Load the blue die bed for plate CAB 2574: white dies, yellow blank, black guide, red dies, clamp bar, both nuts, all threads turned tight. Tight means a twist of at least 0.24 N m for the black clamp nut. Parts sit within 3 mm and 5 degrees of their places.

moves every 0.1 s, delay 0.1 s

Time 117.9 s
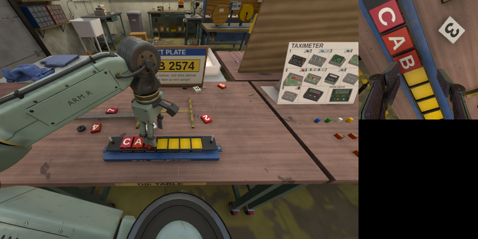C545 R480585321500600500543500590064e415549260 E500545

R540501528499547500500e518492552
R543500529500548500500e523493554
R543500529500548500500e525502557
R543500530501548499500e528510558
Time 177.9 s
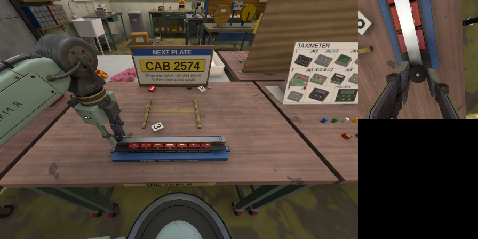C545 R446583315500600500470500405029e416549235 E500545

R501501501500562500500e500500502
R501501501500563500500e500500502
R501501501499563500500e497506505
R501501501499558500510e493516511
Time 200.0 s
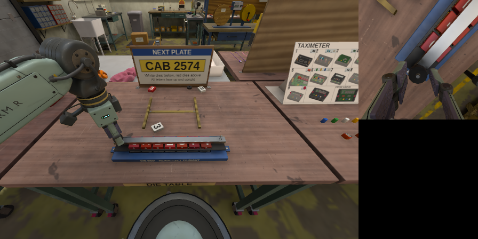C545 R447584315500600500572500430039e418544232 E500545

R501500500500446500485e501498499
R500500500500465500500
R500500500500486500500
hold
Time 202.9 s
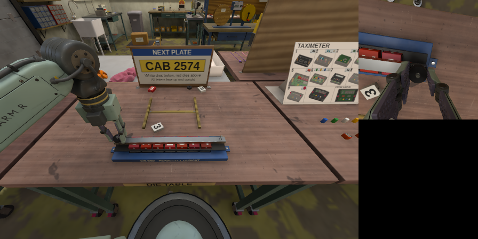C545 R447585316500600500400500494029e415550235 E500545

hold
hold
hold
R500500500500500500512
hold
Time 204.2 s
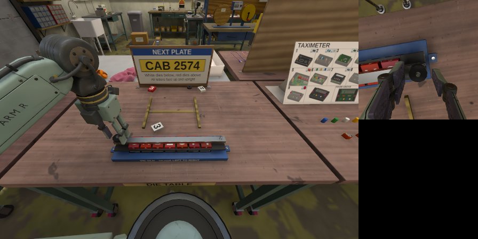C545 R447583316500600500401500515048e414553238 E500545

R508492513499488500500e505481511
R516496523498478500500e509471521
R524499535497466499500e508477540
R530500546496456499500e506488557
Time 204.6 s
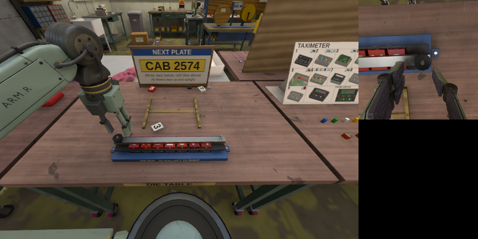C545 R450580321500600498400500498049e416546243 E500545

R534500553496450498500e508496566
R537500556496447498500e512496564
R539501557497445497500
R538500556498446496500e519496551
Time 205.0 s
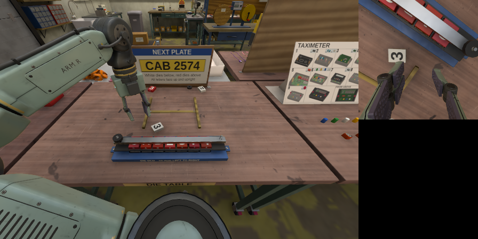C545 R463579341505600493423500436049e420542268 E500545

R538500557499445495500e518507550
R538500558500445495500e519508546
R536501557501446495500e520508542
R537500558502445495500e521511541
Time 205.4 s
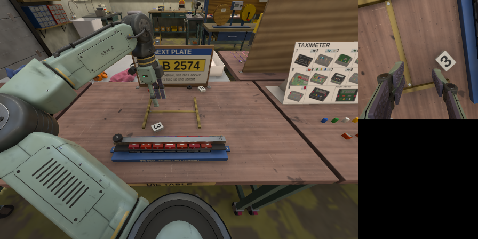C545 R478579364515599497488499401049e428542289 E500545

R537500558503446495500e523513540
R537500558504446495500e527510539
R537500558505445496500e532510539
R536500558506445497500e538503536
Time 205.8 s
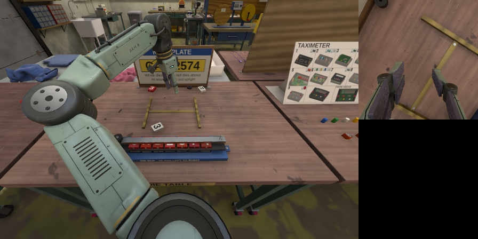C545 R494579388518598512560499420049e438546306 E500545

R536503559507445498500e546504538
R535506557507446499500
R531516550506452499500
R526525542506460500500
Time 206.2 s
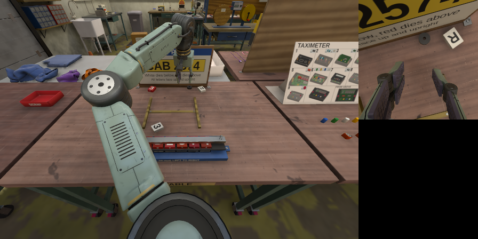C545 R508580411504596528599500483049e457547322 E500545

R517529530504472501500
R509523517503484501500
R503512507502493500500
R500504502
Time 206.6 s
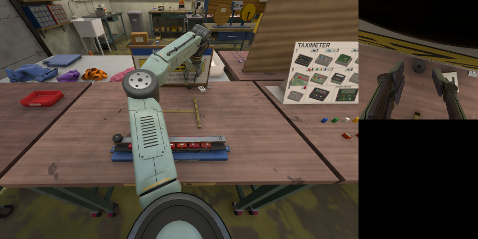C545 R516590423491595531597501526049e473551330 E500545

hold
hold
hold
R501507498e497499499
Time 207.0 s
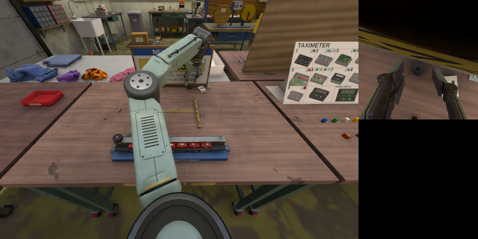C545 R516591424491594532596500527049e473551330 E500545

R501513496
R501516496
R500515498
R500512501
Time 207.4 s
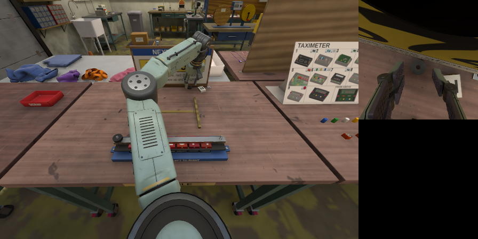C545 R517595423491594532596500527049e471552330 E500545

R499509502500500500472
R500505501
R500503500
hold
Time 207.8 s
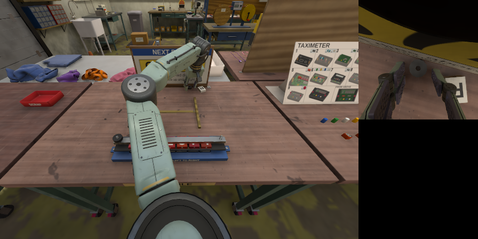C545 R516599423491594532596500527043e470554330 E500545

hold
hold
hold
hold
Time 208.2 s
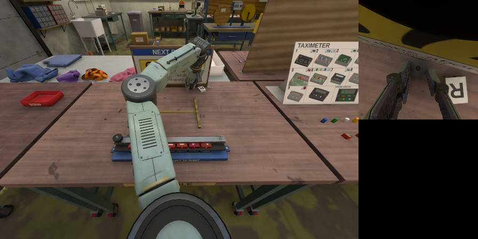C545 R517600423491594532596500527029e470555330 E500545

R500494500
R500486500
R501468496
R502453490e505476493
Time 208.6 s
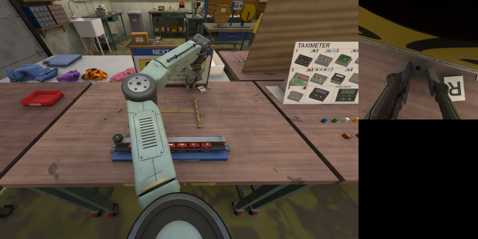C545 R516596423491594532596500527029e471554330 E500545

R505442475e499473489
R507442460e490476486
R510449444500498500500e481477482
R512460434e478476479
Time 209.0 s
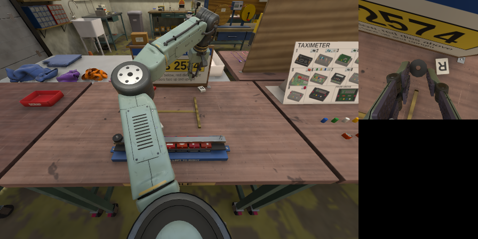C545 R519573411491594533596500527029e470544326 E500545

R513478429499497500500e475480477
R513491427498497500500e477485479
R513499428498496500500e480488481
R513501427498496500500e484488482
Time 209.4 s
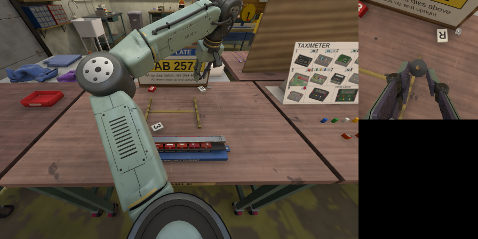C545 R524565383489594533595500531029e460536317 E500545

R513501427498495500500e488488483
R513502426498495500500e492491487
R514501427499496500500e496500497
R513501429499496500500e500499500
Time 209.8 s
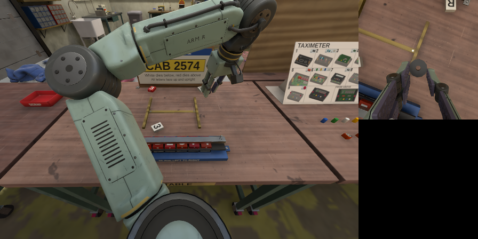C545 R530565354487594532593500537029e454531310 E500545

R513501429e504492496
R513501431498497500500e507484492
R512501438
R509501451
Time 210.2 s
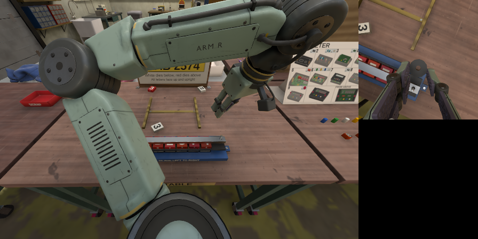C545 R535565325486594532591500541029e455528308 E500545

R506504468499499500500e507495500
R503506483499499500500
R501505493
R501502498
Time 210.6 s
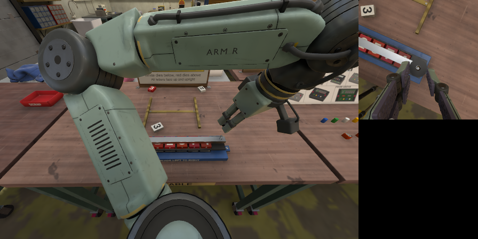C545 R537566314485594531591500542029e458525307 E500545

hold
hold
hold
R500506499
R501512498e502509510
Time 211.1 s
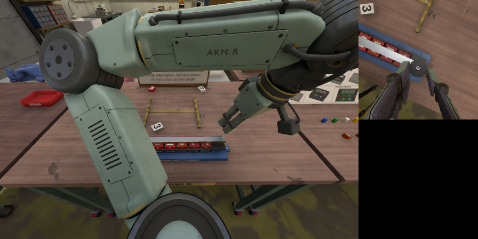C545 R537566314486594530591500542029e458525307 E500545

R501518497e504517518
R502519496e504515516
R500518498
R499514500
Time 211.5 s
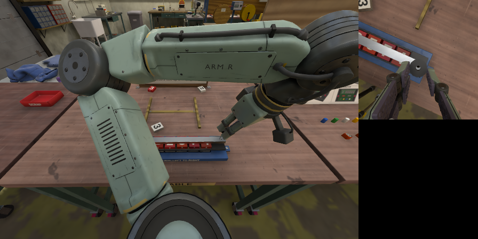C545 R538573312486594530591500542029e459530312 E500545

R499510502
R499507502
hold
R500501501
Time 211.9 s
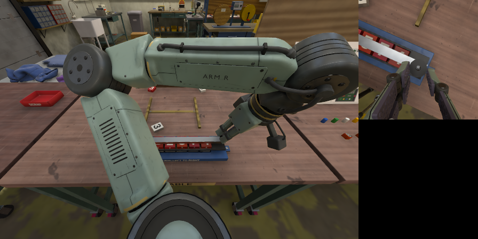C545 R537578313485594530591501542029e459531313 E500545

hold
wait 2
R500501500
hold
R500503499
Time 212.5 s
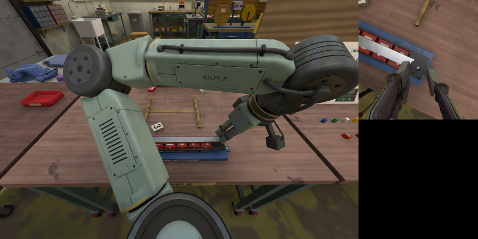C545 R537578313486594530591500542029e458532313 E500545

R500504499
R500505500
R500505500
R500505500
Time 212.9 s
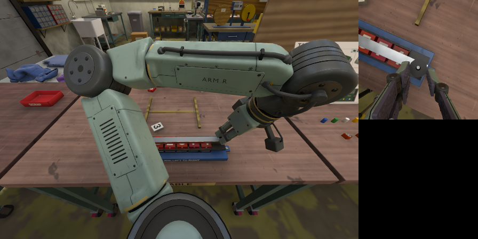C545 R537579313486594530591500542029e458532313 E500545

R500505500
R500504500
R500503500
R500502500
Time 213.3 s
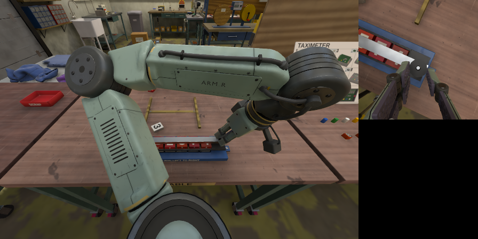C545 R537581313485594530591501542029e458532314 E500545

hold
hold
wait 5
R500500500500500500510
hold
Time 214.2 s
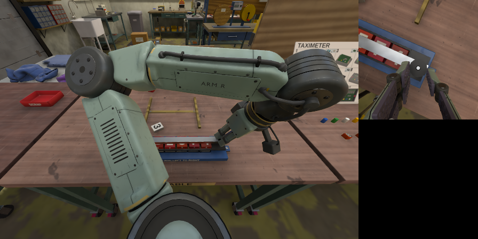C545 R537582313486594530591500542029e458533314 E500545

hold
hold
hold
R500500501498497499500
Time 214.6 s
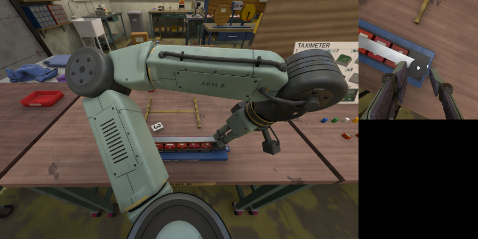C545 R537582313486594530591500542039e458533314 E500545

R500500502496494498500
R500501503494488496500
R500501504492484495500
R499501505490481493500
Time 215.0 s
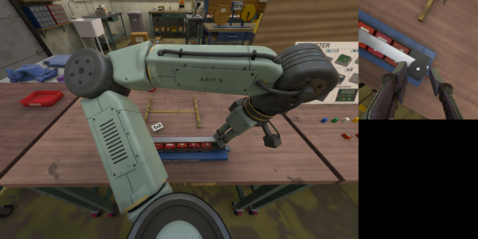C545 R537582314486596523585500552039e457533314 E500545

R498502504489479491500
R497502504490479490500
R497501504492481491500
R498500502494485493500
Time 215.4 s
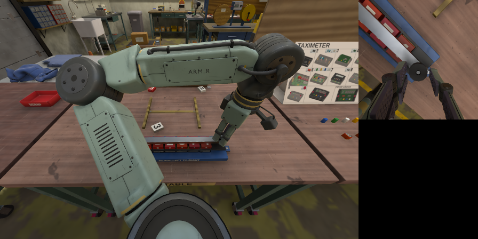C545 R536583316494600506567500574039e452537313 E500545

R499500501496490495485
R500500501498495497500
hold
hold
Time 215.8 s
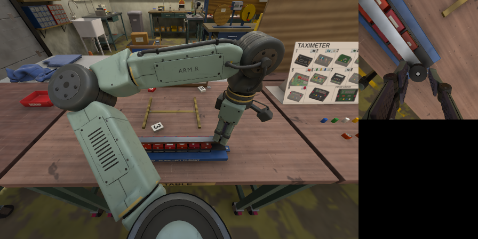C545 R536583316500600500557500582033e448540311 E500545

R500500500
hold
R500500500500500500492
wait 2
R500500500500523500500
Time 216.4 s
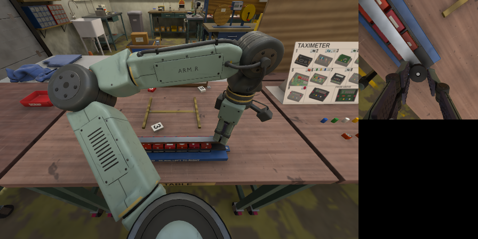C545 R536583316500600500557500582031e448540311 E500545

R500500500500546500500
R500501500500558500500e507526519
R500501499500560500500e504515510
R501501499500561500500e501503502
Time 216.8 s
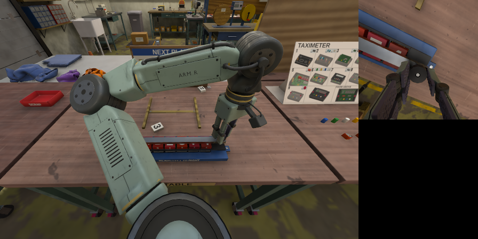C545 R536583316500600500594500535030e449548317 E500545

R500501499499560500500e501500500
R500501499499560500504e499499499
R500501500500560500500e501502501
R501501500500560500500e501498499
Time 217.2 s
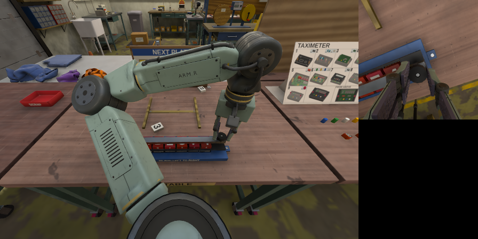C545 R536583316500600500589500454030e449549317 E500545

R501501500500560500500e501499500
R501501500500560500500e502501502
R501501500500560500500e501502502
R501501500500559500500e499497498
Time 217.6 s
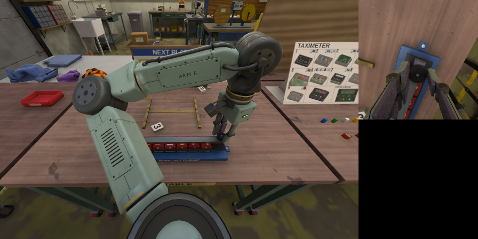C545 R536583316500600500524500403030e450549317 E500545

R501501500500559500500e500498499
R501501500500559500500e501503502
R502501500500559500500e501501501
R502501500500559500500e500500500
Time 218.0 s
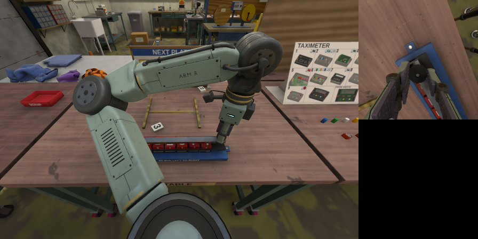C545 R536583316499600500444500417030e450549317 E500545

R502501500499559500500e500499500
R502501500499560500500e500501501
R502501500499560500500e501504503
R502501499500559499500e500502501
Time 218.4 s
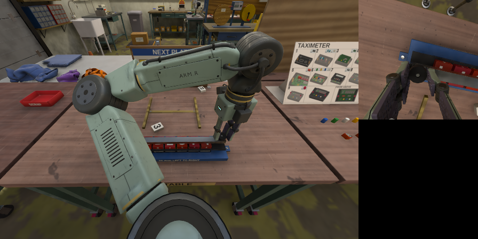C545 R536583316499600500401499485030e450548317 E500545

R502501499500559499500e500501500
R502501499500560500500e500498499
R502501499499560500500e501501501
R502501499499561500500e503508506
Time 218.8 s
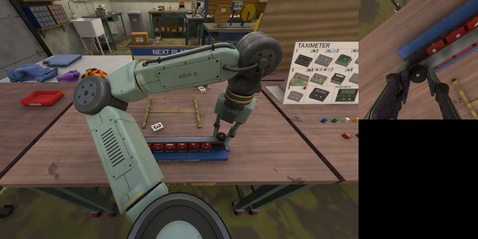C545 R536583316500600501422499563030e450549317 E500545

R502501499499556500510e507519513
R502500499499537500509
R501500499
hold
